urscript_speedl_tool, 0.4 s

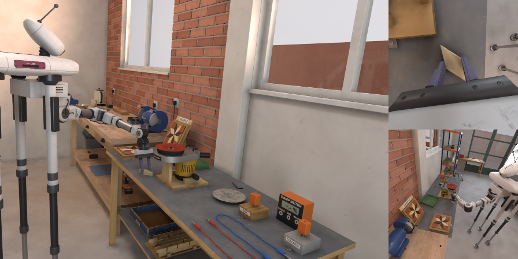R -250 613 1760, 20 95 -26, -76 -1 -64, 39. Base. Camera 646, 2 19 98, 100 -9 0

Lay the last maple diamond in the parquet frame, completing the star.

speedl(in_tool([-0.023, -0.022, -0.124, 0.06, 0.00, -0.17]), a=5)
rq_move(190)
set_base([0.000, 0.000, 0.000])
